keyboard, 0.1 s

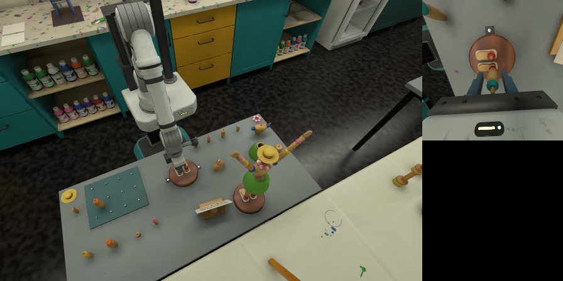R -140 851 455, 0 100 0, 45 0 -89, 42. Base. Camera 1662, 1 82 57, 100 -1 0

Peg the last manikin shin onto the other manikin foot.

> z2
